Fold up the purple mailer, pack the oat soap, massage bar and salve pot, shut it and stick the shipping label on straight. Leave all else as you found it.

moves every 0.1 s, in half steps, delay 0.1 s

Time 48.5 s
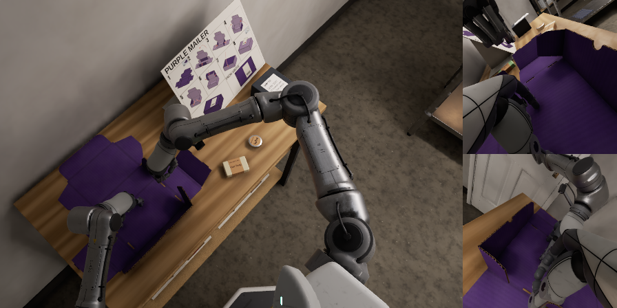C565 R457801370503600504434505425000t517535622i520554623m507547579r489543570e554729392 L426824344500600501439501420052t511497633i516405635m507453579r489457570e421779240

Rt501505500
Rt501506500
R506502508497500501500t500501500i499508500
R516504520495500503500t499495500i498511500
R527504532492500506500t498491500i498513500e530508506
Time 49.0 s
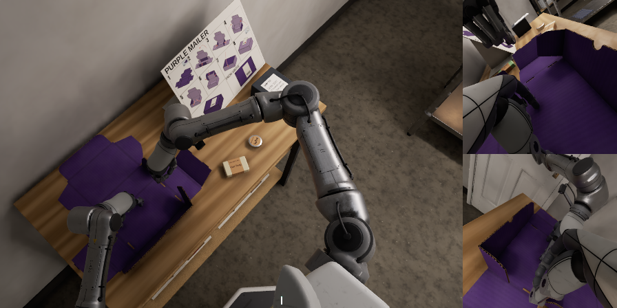C565 R458801371503600503434504425000t518541623i519559624m507547580r489543571e556730393 L426824344500600501439501420052t511497633i516405635m507453579r489457570e421779240

R535506541491500508500t498489500i498512500
R541508548490500509500t498489500i499511500
R547512554489500509500t498488500i499511500
R548520556487500508500t498489500i499510500
R545530553489500509500i499507500
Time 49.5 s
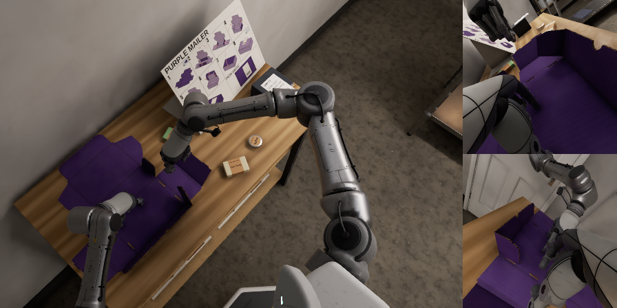C565 R468803383495600494434492425022t515524623i517578624m507547580r489543571e569735394 L426824344500600501439501420052t511497633i516405635m507453579r489457570e421779240

R536544544491500508500e520530498
R528554530494500504500
R515558518
R504552506498500499500
R498544499
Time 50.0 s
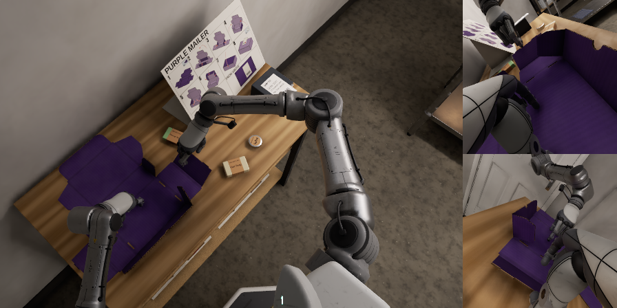C565 R476816392490599488435484426030t514519623i516583624m507547580r489543571e572744393 L426824345500600501439501420052t511497633i516405635m507453579r489457570e421779240

R499536497
R499524497
R498512499
hold
hold
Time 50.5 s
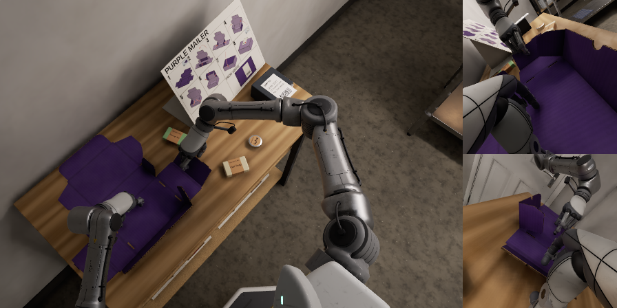C565 R476823392490599487435484426030t514519623i516583624m507547580r489543571e571747393 L426824345500600501439501420052t511497633i516405635m507453579r489457570e421779240

hold
R496498494t501504500i501497500
R492498491t501506500i501496500
R489498488t501504500
R489498488i500496500
R489498488i500494500
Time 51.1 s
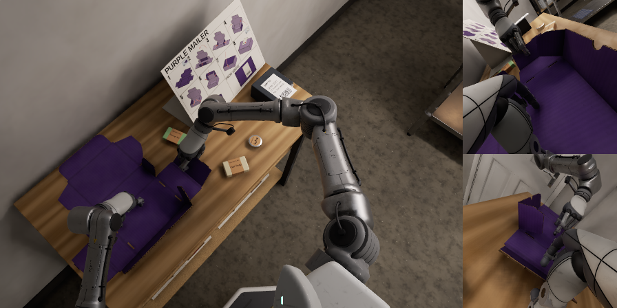C565 R474822390490599488435484426023t515523623i517579624m507547580r489543571e570747393 L426824345500600501439501420052t511497633i516405635m507453579r489457570e421779240

R489496488t500504500
R491494490t501505500i501494500
R491494490t501505500i501494500
R492496491t501505500i501494500e489494501
R492496491t501505500i501494500
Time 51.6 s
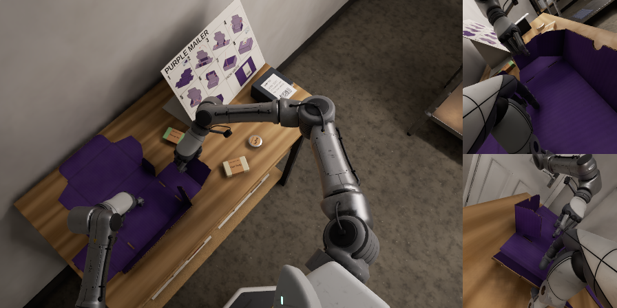C565 R472821388490599488435484426016t516527623i518571624m507547580r489543571e569747393 L426824345500600501439501420052t511497633i516405635m507453579r489457570e421779240

R494494494t500500499i500494500
R494494494i501494500
R496496494i501494500
R496498494t500499500i501494499
Ri500494499
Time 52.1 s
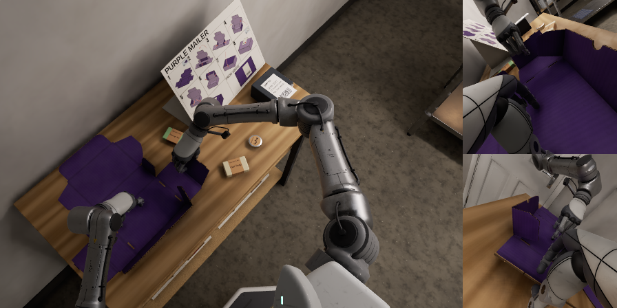C565 R471820386490599488435484426010t516528622i519562624m507547580r489543571e568746393 L426824345500600501440501420052t511497633i516405635m507453579r489457570e421779240

Ri500495499
Rt500506499i500496498m500500499r500500499
Rt501514496i502489493m500500497r500500497
Rt502523493i504483488m500500496
Rt502521492i504484488r500500497
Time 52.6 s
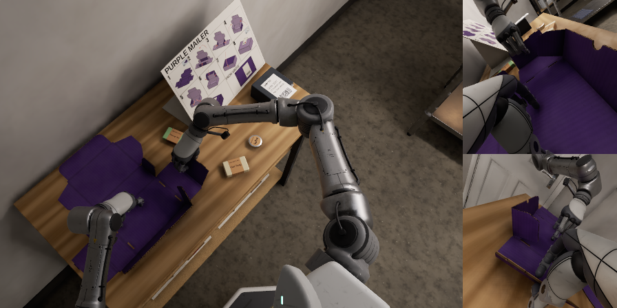C565 R470820386490599488435484426000t517534621i521552620m507547578r489543569e568746393 L426824345500600501440501420052t511497633i516405635m507453579r489457570e421779240

Rt502521493i504483489m500500497r500500497
Rt501520493i504482489m500500497r500500497
Rt501519493m500500497r500500497
Rt501519493i504481487m500500497r500501497
Rt501519492m500500497r500501497
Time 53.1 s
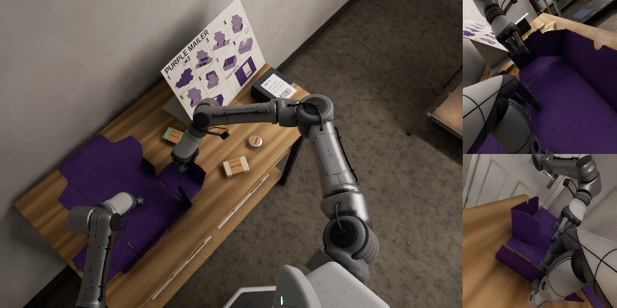C565 R470820386490599487435484426000t518537621i520552622m507547574r489543565e568746393 L426824344500600501439501420052t511497633i516405635m507453579r489457570e421779240

Rt501519492i504481486m500500497r500501497
Rt501519492m500500497r500501498
Rt501519492m500501497r500501498
Rt501519492r500501499
R500492500503500499500t501519492r500502499
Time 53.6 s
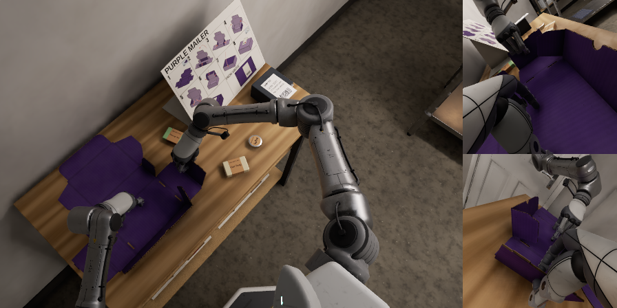C565 R470820386490599487435484426000t518537621i521552622m507548569r489545561e568746393 L426824344500600501439501420052t511497633i516405635m507453579r489457570e421779240

R499480497505500497500t501519492m500501499
R496472494506500496500t501519492
R492468491506500494500t501518492i504481485
R489464488507502492500t502522491i505478483
R485460482509502492500t502522491
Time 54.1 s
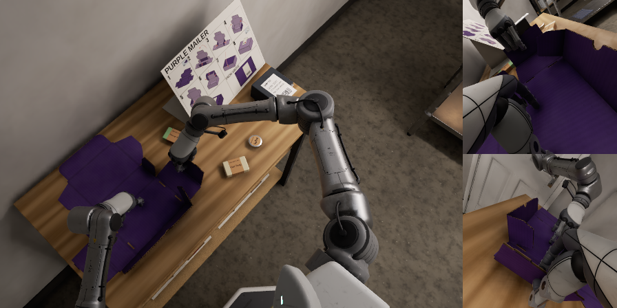C565 R469814384493599491435489425000t518537621i521552622m507549568r489547560e568742393 L426824345500600501439501420052t511497633i516405635m507453579r489457570e421779240

R477458473509500492500t502522491e472464501
R471458467509500492500t502523490e466462499
R465462461509500492500t502523490e461464497
R462470456509500492500t502524490i505480484
R463478458507500492500t502524490
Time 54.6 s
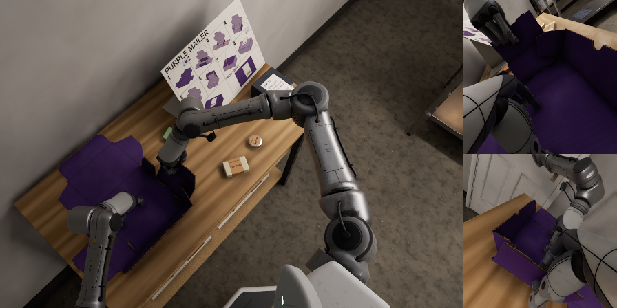C565 R462804377500600500434500425000t517536622i521549621m507549567r489548560e561732394 L426824345500600501439501420052t511498633i516405635m507453579r489457570e421779240

R468488464506500494500t502524490
R480496477t502524490
R491500489t502524490
Rt502524490
Rt502524490
